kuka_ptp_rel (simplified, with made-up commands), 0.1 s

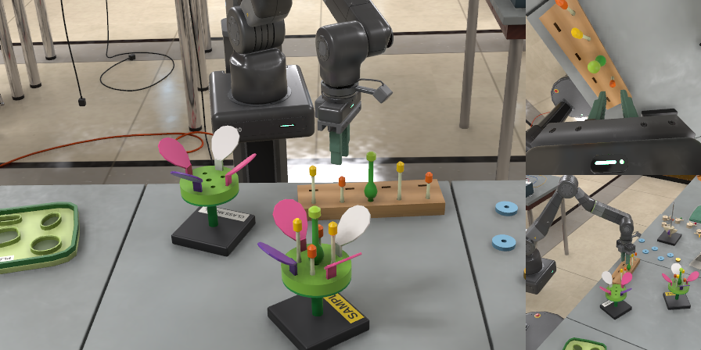R joints -18 44 71 0 65 -41, 621 117 138, 0 -1 -100, 86 -51 0, 26. Torso joints 481. Camera 1963 -106 878, -87 5 -50, 9 99 -6

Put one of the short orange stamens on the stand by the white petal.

PTP_REL {A1 -0.09, A2 0.43, A3 0.38, A4 0.00, A5 -0.82, A6 0.09}
